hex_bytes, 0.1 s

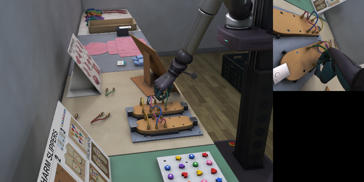R 96 639 1277, -16 97 21, -80 0 -60, 0, tips 19 36 105, 20 50 107, 6 44 68, -10 40 60, -21 40 54. Base. Camera 689, -2 42 91, 100 4 0

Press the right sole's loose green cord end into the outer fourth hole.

8047FD805800800800FFF8008008008008008008018007EA80180B7EF7FD80A7F3800800800
